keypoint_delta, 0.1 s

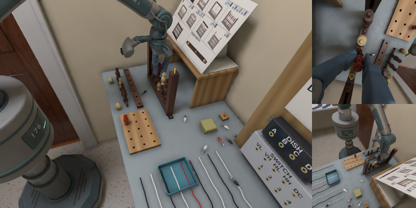R 23 527 688, -1 100 -1, -94 -1 -33, 21. Camera 690, 3 74 67, 100 -4 0

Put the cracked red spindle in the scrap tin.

R465491482480500492520500506
